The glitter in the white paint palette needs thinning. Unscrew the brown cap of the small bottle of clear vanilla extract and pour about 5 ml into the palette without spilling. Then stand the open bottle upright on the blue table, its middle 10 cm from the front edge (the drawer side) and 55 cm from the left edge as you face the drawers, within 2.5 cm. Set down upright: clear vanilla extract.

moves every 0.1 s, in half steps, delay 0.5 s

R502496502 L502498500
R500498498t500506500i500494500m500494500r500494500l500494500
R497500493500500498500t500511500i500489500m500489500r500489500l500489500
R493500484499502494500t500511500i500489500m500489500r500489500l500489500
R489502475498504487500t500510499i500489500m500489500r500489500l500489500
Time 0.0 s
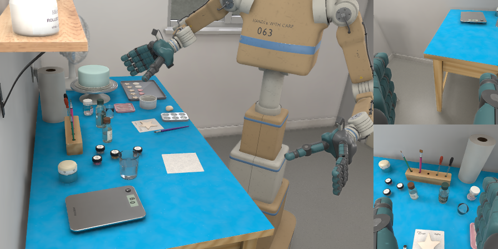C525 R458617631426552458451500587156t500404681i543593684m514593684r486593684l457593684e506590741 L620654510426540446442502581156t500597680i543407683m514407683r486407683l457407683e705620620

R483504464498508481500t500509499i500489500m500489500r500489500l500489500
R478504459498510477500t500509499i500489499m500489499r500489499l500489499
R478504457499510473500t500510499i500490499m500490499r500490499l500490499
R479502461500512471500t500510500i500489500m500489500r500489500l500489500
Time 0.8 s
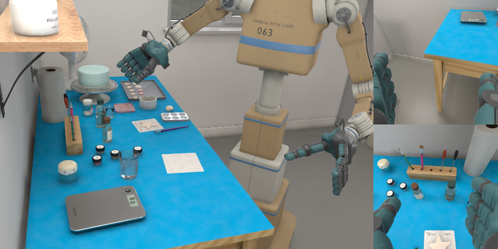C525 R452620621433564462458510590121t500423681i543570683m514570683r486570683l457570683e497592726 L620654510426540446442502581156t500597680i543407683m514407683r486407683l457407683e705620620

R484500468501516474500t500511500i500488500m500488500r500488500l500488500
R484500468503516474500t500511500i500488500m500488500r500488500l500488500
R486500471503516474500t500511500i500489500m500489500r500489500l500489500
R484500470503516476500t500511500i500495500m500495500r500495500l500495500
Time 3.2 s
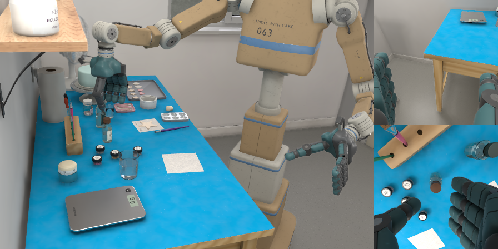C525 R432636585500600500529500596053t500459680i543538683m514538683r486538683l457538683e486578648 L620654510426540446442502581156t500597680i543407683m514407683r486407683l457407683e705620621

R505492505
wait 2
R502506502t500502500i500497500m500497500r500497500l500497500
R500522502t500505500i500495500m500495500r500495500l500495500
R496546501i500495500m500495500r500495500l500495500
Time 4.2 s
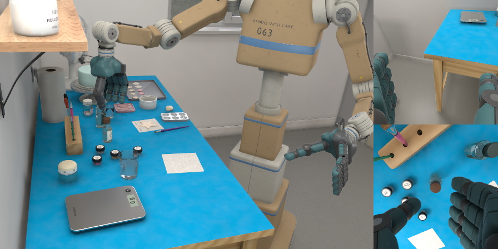C525 R432637586500600500529500596052t500459680i543537683m514537683r486537683l457537683e487579648 L620654510426540446442502581156t500597680i543407683m514407683r486407683l457407683e705620621

R503522505t500504500
R504508503t500504500i500495500m500495500r500495500l500495500
Rt500504500i500495500m500495500r500495500l500495500
Rt500504500i500495500m500495500r500495500l500495500
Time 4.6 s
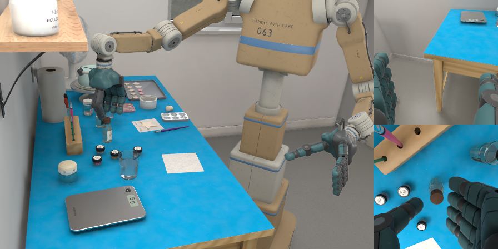C525 R431650585501600500529500596042t500464680i543532683m514532683r486532683l457532683e489579644 L620654510426540446442502581156t500597680i543407683m514407683r486407683l457407683e705620621

Rt500504500i500495500m500495500r500495500l500495500
Rt500504500i500495500m500495500r500495500l500495500
Rt500504500i500495500m500495500r500495500l500495500
Rt500504500i500495500m500495500r500495500l500495500
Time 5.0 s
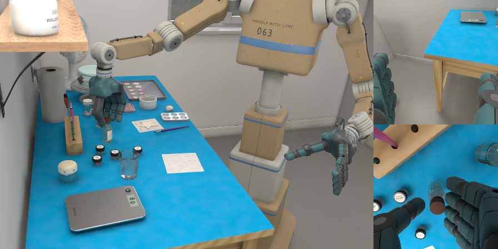C525 R430655585500600500529500596034t500468680i543527683m514527683r486527683l457527683e489579644 L620654510426540446442502581156t500597680i543407683m514407683r486407683l457407683e705620621

Rt500499500i500495500m500495500r500501500l500495500
Ri500495500m500495500l500495500
Rt500499500i500494500m500495500l500495500
Rm500494500l500494500
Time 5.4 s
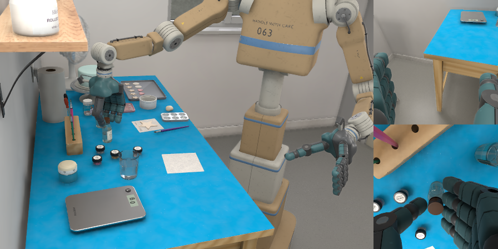C525 R430655585500600500529500596024t500471680i543521683m514521683r486521683l457521683e489580644 L620654510426540446442502581156t500597680i543407683m514407683r486407683l457407683e705620621

Ri500494500
R505494503i500494500m500494500l500494500 Lt500497500i500503500m500503500r500503500l500503500
R505484503t500501500i500494500m500494500l500494500 L493496503t500491500i500509500m500509500r500509500l500509500
R505472503i500493499m500493499l500493499 L485496505500502500500t500488500i500512500m500512500r500512500l500512500
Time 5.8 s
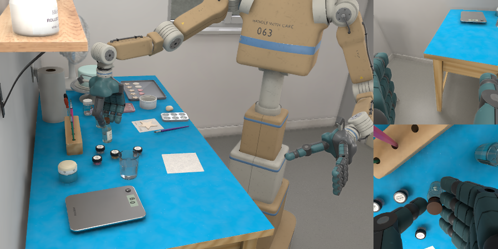C525 R430655585500600500529500596022t500470680i543518684m514518684r486518684l457518684e489580644 L620654510426540446442502581156t500597680i543407683m514407683r486407683l457407683e705620621

R508448502i500493499m500493499l500493499 L470492508498504500500t500489500i500512500m500512500r500512500l500512500
R517430497498498498500i500493499m500493499l500493499 L455490509498506498500t500490500i500511500m500511500r500511500l500511500
R538424481497496495500 L438486512498508498500t500490499i500511500m500511500r500511500l500511500
R562432464495494493500t500502499 L428486514499512496500t500490500i500511500m500511500r500511500l500511500
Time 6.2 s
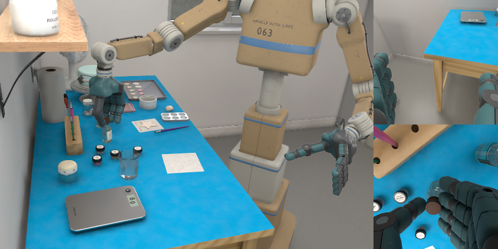C525 R431655585500600500529500596021t500469681i543516684m514516684r486516684l457516684e489580644 L620654510426540446442502581156t500595681i543409684m514409684r486409684l457409684e705620621

R579448453493490493500i500493499m500493499l500493499 L422486513497516495500t500490499i500511500m500511500r500511500l500511500
R588460448492488490500i500498499m500498499r500500499l500498499 L420484512496520497500t500490500i500511500m500511500r500511500l500511500
R590472447490488490500t500512497i500495498m500495498r500495498l500495498 L420484514496524497500t500490500i500511500m500511500r500511500l500511500
R593476445488488489500t500522492i500491496m500491496r500491496l500491496 L420482514495528497500t500489500i500511500m500511500r500511500l500511500
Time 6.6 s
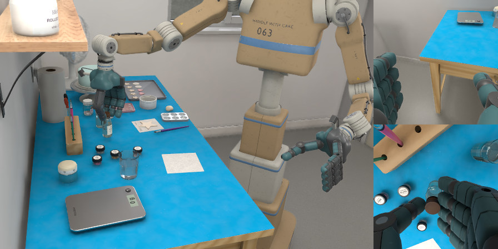C525 R433644584500600499528501596021t500468681i543514684m514514684r486514684l457514684e488580647 L612653512424540448445503583133t500582681i543424684m514424684r486424684l457424684e697623620

R592482447488486487500t500527489i500489495m500489495r500489495l500489495 L424484513494528499500t500489500i500511500m500511500r500511500l500511500
R593486445488486487500t500525490m500488495 L426484514494530499500t500490500i500511500m500511500r500511500l500511500
R593488445488486489500t500523492r500488496 L430486512494530499500t500489500i500512500m500512500r500512500l500512500
R591490445488484489500r500488495 L433486511494530501500t500489500i500505500m500505500r500505500l500505500
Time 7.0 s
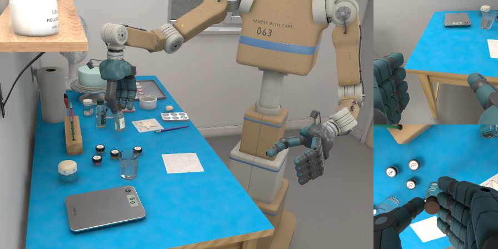C525 R449634574506600494521505598021t500467681i543513684m514513684r486514684l457513684e492584645 L594650515419541457456506589108t500571681i543437684m514437684r486437684l457437684e684626616

R591492445486486489500 L434488511495528503500t500489500i500505500m500505500r500505500l500505500
R593494445486486489500 L433488511493528503500t500495500i500501500m500501500r500501500l500501500
R592498449487488491500 L431490510493528503500t500495499i500505499m500505499r500505499l500505499
R590498447487488491500 L426490512493528503500t500498500i500503500m500503500r500503500l500503500
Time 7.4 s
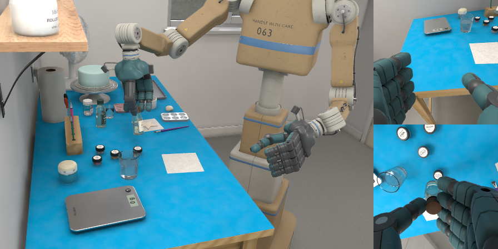C525 R468631561515598487512512599016t500471679i543513684m514513684r486513684l457513684e498588640 L576648518413541473476511596085t500560681i543450684m514450684r486450684l457450684e672625607

R588500446487490493500 L426492512493526503500t500495500i500502500m500502500r500502500l500502500
R588502446489490494500 L426494512493524503500t500494500i500502500m500502500r500502500l500502500
R583504453491492494500 L436498512494518501500t500486498i500506499m500506499r500506499l500506499
R569502461493494496500 L449500510496512501500t500498500i500501500m500501500r500501500l500501500
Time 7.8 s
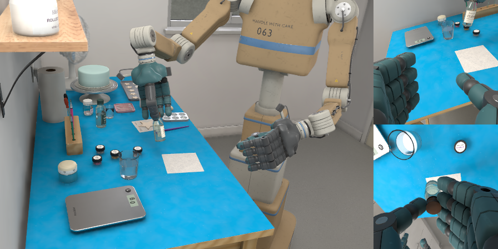C525 R488631549523595480502520598016t500471679i543513684m514513684r486513684l457513684e506592635 L560646520408538491497516599070t500551681i543455684m514455684r486455684l457455684e661622597

R550500475 L466502507498506502500i500498500m500498500r500498500l500498500
R531498486 L481502504498502500500
R515498495498500500500 Li500498500m500498500r500498500l500498500
L499496504500500500500
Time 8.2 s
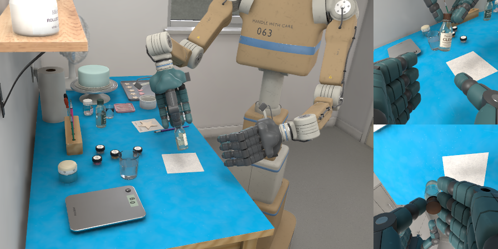C525 R507632537530592474496528596016t500471679i543513684m514513684r486513684l457513684e516594628 L544645522407536507515521597062t500547681i543458684m514458684r486458684l457458684e648615588

hold
hold
hold
hold
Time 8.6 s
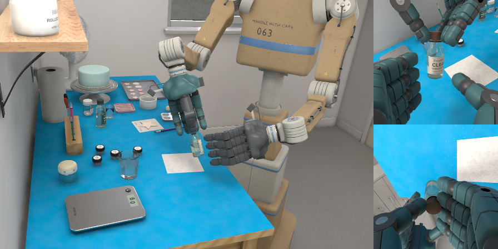C525 R516633531531591472495531595016t500471679i543513684m514513684r486513684l457513684e521595626 L537647523407536511520523595060t500544681i543458683m514458683r486458683l457458683e643613586

L504494503
Rt500522493m500487495 L505492505
hold
hold
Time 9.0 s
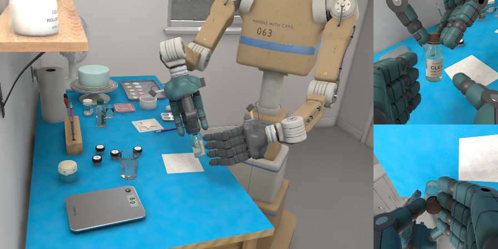C525 R516633531531591472495531595016t500471679i543513684m514513684r486513684l457513684e521595626 L537647523407535511520523595061t500545681i543458683m514458683r486458683l457458683e643613586

hold
L496498501t500496500i500504500m500504500r500504500l500504500
L486502499498502500500t500497499i500501500m500501500r500501500l500501500
L473508501496502499500t500489498i500504500m500504500r500504500l500504500
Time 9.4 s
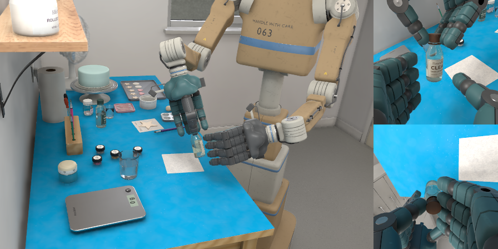C525 R516633531531591472495531595017t500471679i543513684m514513684r486513684l457513684e521595626 L537646523407536511520523595061t500545681i543458683m514458683r486458683l457458683e644613586

L465514501496502501500t500499500i500501500m500501500r500501500l500501500
L465514503t500491498i500504499m500504499r500504499l500504499
L471508504t500499501i500502500m500502500r500502500l500502500
L478504508t500496500i500505500m500505500r500505500l500505500
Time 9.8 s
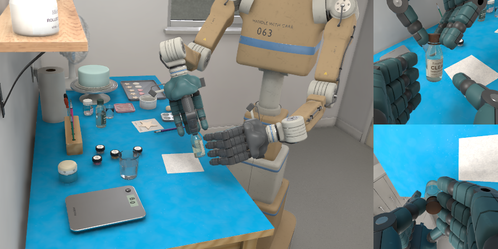C525 R516633531531591472495531595017t500471679i543513684m514513684r486513684l457513684e521595626 L536647523407535511520523595059t500544681i543460683m514460683r486460683l457460683e642612585

L484502507t500497501
Lt500496500i500504500m500504500r500504500l500504500
Lt500496500i500504500m500504500r500504500l500504500
Rt500522493m500486494 Lt500496500i500504500m500504500r500504500l500504500
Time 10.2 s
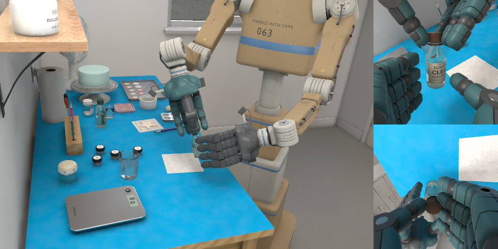C525 R516633531531591472495531595017t500471679i543513684m514513684r486513684l457513684e521595626 L528650523407535512521525595050t500538679i543462683m514462683r486462683l457462683e636608582

Lt500496500i500504500m500504500r500504500l500504500
Lt500496500i500504500m500504500r500504500l500504500
Lt500501500i500504500m500504500r500504500l500504500
Li500504500m500504500r500499500l500504500
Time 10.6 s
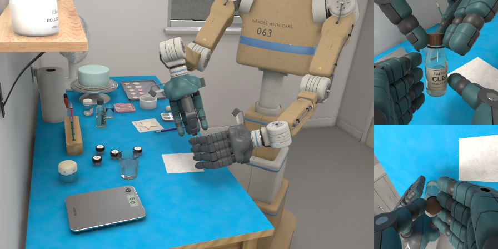C525 R516633531531591472495531595017t500471679i543513684m514513684r486513684l457513684e521595626 L525651523407535511521525595043t500535680i543467683m514467683r486467683l457467683e634607582

Li500504500m500499500l500504500
Li500499500l500504500
hold
hold
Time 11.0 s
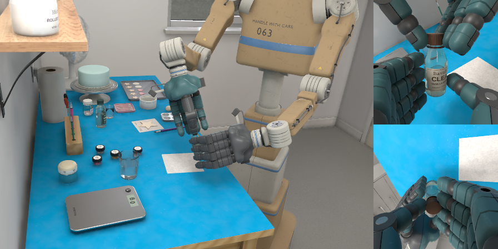C525 R516633531531591472495531595017t500470679i543513683m514513683r486513684l457513683e521595626 L525651523407535511521525595035t500532680i543471683m514471683r486471683l457471683e634607582

R502496502493480505500
R500496502485456513500
R500496502475430522500 L503496505502498500500
R500496500470412527500 L503496507t500496499i500501500m500501500r500501500l500501500
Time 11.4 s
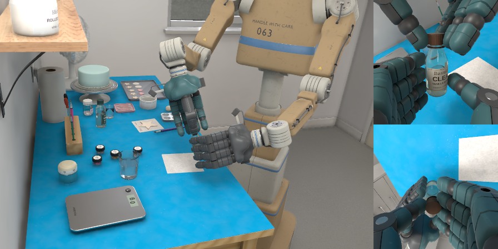C525 R516633531531591472495531595017t500470679i543513683m514513683r486513683l457513683e521595626 L525651523407535511521525595036t500534680i543472683m514472683r486472683l457472683e634607582

R500496500467404530500 L503496507502500500500t500486497i500505499m500505499r500505499l500505499
R500496498465402530500 L503494505502500500500t500478493i500509498m500509498r500509498l500509498
R500496498465402530500 L503494505t500477492i500510497m500510497r500510497l500510497
R500496498465402530500 Lt500477492i500512497m500512497r500512497l500511497
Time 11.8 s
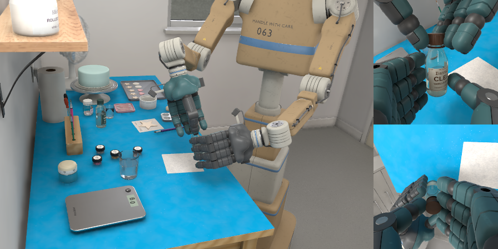C525 R515633531531591472472537588017t500470679i543513683m514513683r486513683l457513683e520595626 L525651523407535511521525595037t500534680i543472683m514472683r486472683l457472683e634607582

R502494498465402530500
R504494499467404530500
R504494499467404530500
R507494497465402530500
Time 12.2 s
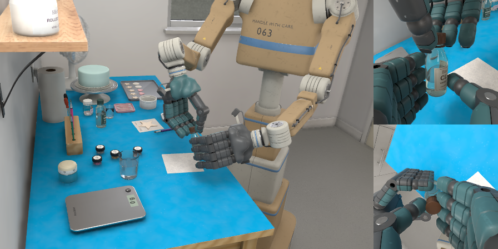C525 R515633530532591472416540536017t500470679i543513683m514513683r486513683l457513683e520594625 L525652523407535511520523595032t500531680i543473683m514473683r486473683l457473683e634607582

R506494499465402530500
R506494499467402530500
R506496499467400530500
R508496502467402530500
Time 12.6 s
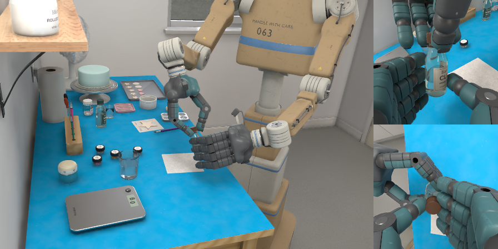C525 R515633529531591472410519461017t500470679i543513683m514513683r486513683l457513683e520593624 L525652524407535511520523595031t500530679i543473683m514473683r486473683l457473683e634607582

R507496504465402530500
R507496504468402528500
R507496504467402530500
R507496504467402530500
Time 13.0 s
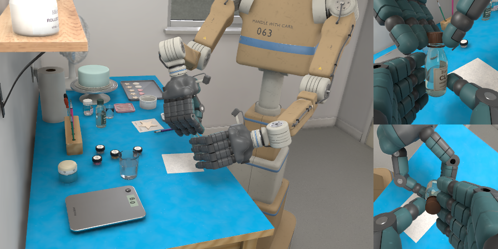C525 R515632529531591472460485409017t500470680i543512683m514512683r486512683l457512683e520593624 L525652523407535511520523595031t500530679i543473683m514473683r486473683l457473683e634607582

R505498505467402530500
R505498505467402530500
R505500507465402530500
R505500507465402530500
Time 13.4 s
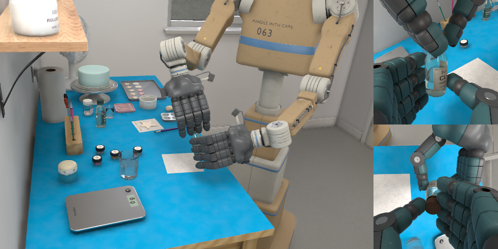C525 R516632529531591472535461415017t500470680i543512683m514512683r486512683l457512683e521593624 L525652523407535511520523595031t500530679i543473683m514473684r486473684l457473683e634607582

R503500507467402530500
R503500507467402530500
R501500504467402530500
R501500504468406528500
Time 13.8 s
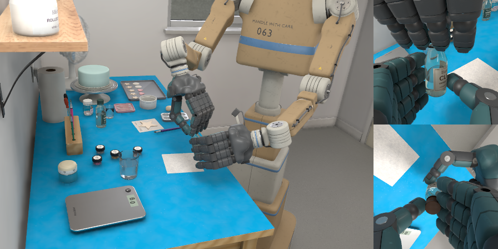C525 R517632529531591472588461473017t500470680i543512683m514512683r486512683l457512683e521594625 L525652523407535511520522595031t500530679i543473684m514473684r486473684l457473683e634607582

R501500504473424523500
R501500504480446516500
R501492504490470510500
R499482506
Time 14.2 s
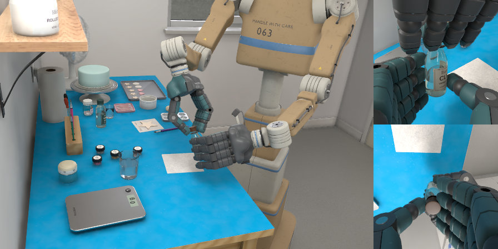C525 R517632531532591472586485548017t500470680i543512683m514512683r486512683l457512683e521595626 L525652523407535511520523595031t500530679i543473683m514473684r486473684l457473683e634607582

R494470509
R491464513500500500500
R491468513
R494476509t500522493m500486493
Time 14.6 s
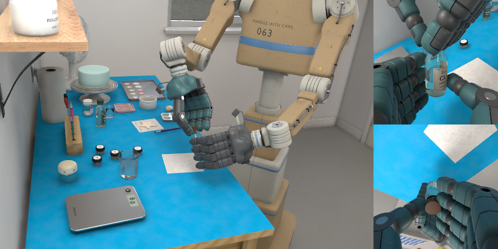C525 R516632531532590472552508585017t500470680i543512683m514512683r486512683l457512683e520595626 L525652523407535511520523595031t500530679i543473683m514473683r486473684l457473683e634607582

R499486506
hold
hold
hold
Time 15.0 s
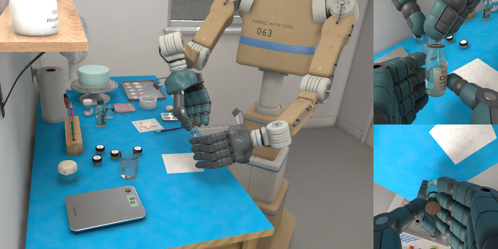C525 R515627533531591472550510586017t500470680i543512683m514512683r486512683l457512683e518594626 L525651524407535511520523595031t500530679i543473683m514473683r486473684l457474683e634607582

R504496503
hold
L505492505
hold
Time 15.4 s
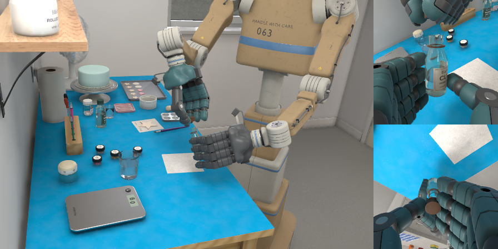C525 R514625533532591472550509586017t500470680i543512683m514512683r486512683l457512683e517593626 L525652524407535511520523595031t500530679i543473683m514473683r486473684l457474683e634607582

L503494505
Lt500479493i500512496m500512496r500512496
hold
R501492506
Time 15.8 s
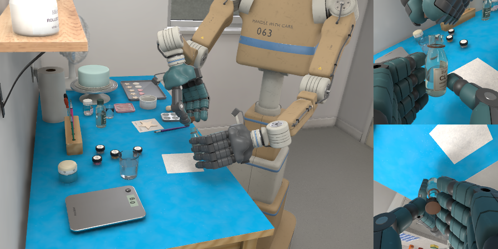C525 R514624533532591472550509586017t500470680i543512683m514512683r486512683l457512683e517593626 L525652524407535511520523595031t500530679i543473683m514473683r486473684l457474683e634607583

R494484511502504500500
R481486523508516500500
R463500540515532497500
R453522552522548494500
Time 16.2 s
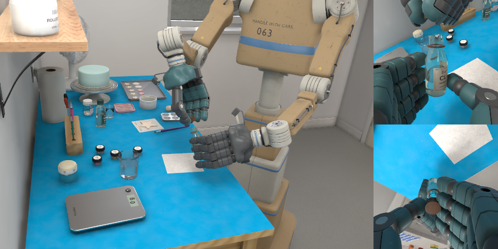C525 R514625533532591472550509586017t500470680i543512683m514512683r486512683l457512683e517593626 L525651524407535511520523595031t500530679i543473683m514473683r486473683l457474683e634607583

R452538556526560493500
R457546551527566495500 L505494503
R463546543527570497500 L508494500502498502500
R468546538527572497500 L516496493503492505500
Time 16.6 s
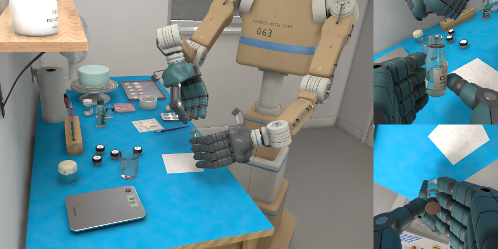C525 R511623537530592473557505582017t500470680i543512683m514512683r486512683l457512683e514594629 L525651524407535511520523595031t500530679i543474683m514474683r486473683l457474683e634607583

R470546537527572499500 L521498488505488507500
R471548535524572501500 L523498486506484511500
R472548535522572502500 L523496486505480513500
R472552535520574504500 L523496488505480513500
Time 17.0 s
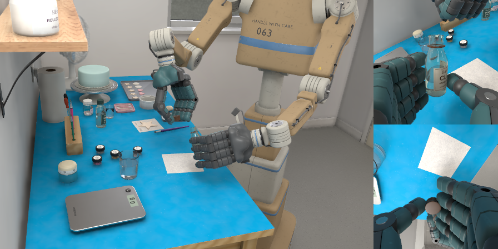C525 R500632548523595479587489548017t500470680i543512683m514512683r486512683l457512683e512598636 L525651524407535511520523595031t500530679i543474683m514474683r486473683l457474683e635608583

R473552533519574506500 L518496489507480514500
R472560535517572507500 L516496489509480516500
R471568535514572509500 L518498489507480516500
R475572532513566509500 L519496487507480516500
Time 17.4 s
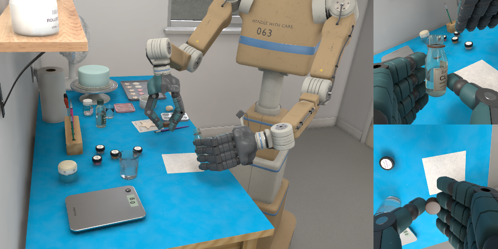C525 R492643555515598487598484493017t500470680i543512683m514512683r486512683l457512683e513601639 L529652520404529503509520598031t500530679i543474683m514474683r486473683l457474683e639612586

R483570525509552508500 L518496489507480516500
R491556516505532507500 L518498489509482518500
R496540507501514504500 L519498487507482518500
R502526502 L519498486507482516500
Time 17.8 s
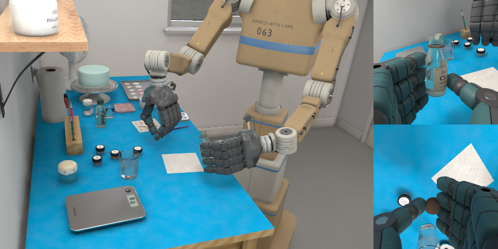C525 R485657563506600495580492440017t500470680i543512683m514512683r486512683l457512683e515604642 L532652517402519489492515599031t500530679i543474683m514474683r486473683l457474683e642616591

R504518501 L522496484507484516500
R504508503t500511497i500495498m500492497r500494498l500495498 L519494486505488513500
R504500503t500499500i500499500m500499500r500499500l500499500 L514496491503492507500
Ri500501500m500501500r500501500l500501500 L509494496
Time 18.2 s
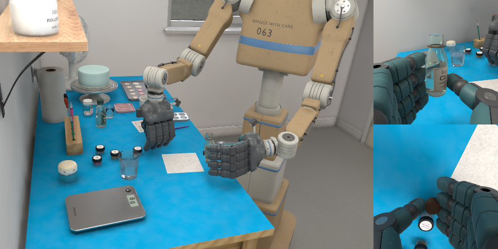C525 R481671567500600500555500417017t500470680i543512683m514512683r486512683l457512683e517606642 L536652513403508476477507597031t500530679i543474683m514474683r486473683l457474683e643618595

Rt500499500i500502500m500502500r500502500l500502500 L506494501500498502500
Rt500499500i500503500m500502500r500503500l500502500
Rt500498500i500503500m500503500r500503500l500503500
Rt500491500i500512500m500512500r500514500l500512500
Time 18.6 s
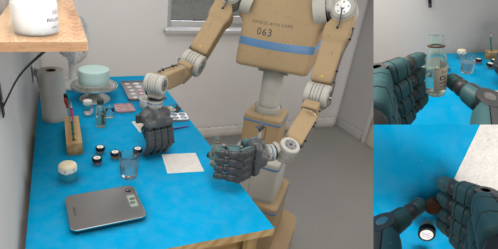C525 R481675567500600500555500417018t500469680i543512683m514512683r486512683l457512683e517607643 L539652509406500466466500594031t500530679i543474683m514474683r486473683l457474683e644619596

Rt500489500i500515500m500515500r500516499l500515500
R504494501t500489500i500513500m500513500r500514500l500513500
R504482501t500496500r500507500
R504466501498502500500t500496500i500507500m500507500r500507500l500507500
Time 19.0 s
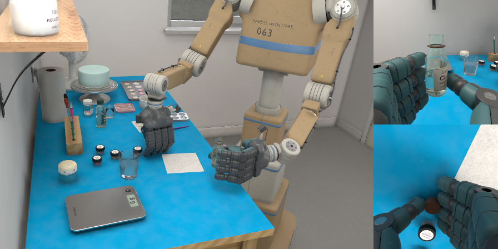C525 R481675567500600500555500417023t500467680i543515684m514515684r486515684l457515684e517607643 L540652509406499465465500594031t500530679i543474683m514474683r486473683l457474683e644619596

R511446498495508497500t500492500i500511500m500511500r500511500l500511500
R520436492489514492500i500510500m500510500r500510500l500510500
R535438478482522486500t500495500i500507500m500507500r500507500l500507500
R544448472477530483500t500499500
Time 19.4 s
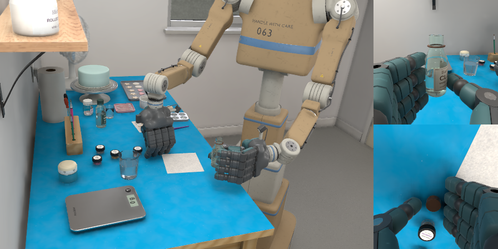C525 R481675567500600500555500417046t500458680i543530684m514530684r486530684l457530684e517607643 L540652509406500465465500594031t500530679i543474683m514474683r486473683l457474683e644619596

R549460471476532479500t500502500
R546468473475532474500t500503500
R542472474477532473500
R538476475479534473500
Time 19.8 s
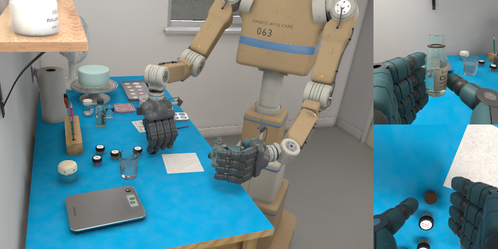C525 R484664565504600493549493413062t500452680i543540684m514540684r486540684l457540684e515607646 L540652509406499465465500594031t500530679i543474683m514474683r486473683l457474683e644619596

R538478475479534471500
R540480475480532469500 Lt500480494
R537482477482532468500t500501500
R537484477482532466500
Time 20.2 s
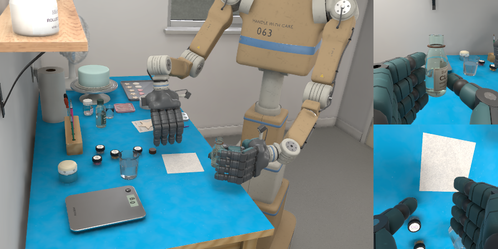C525 R494656559515595474524470408064t500453680i543542684m514542684r486542684l457542684e515610652 L540652509406499465465500594031t500530679i543474683m514474683r486473683l457474683e644619596

R537484477483532464500
R537486477485532462500
R538486475486532460500
R538486473486530460500
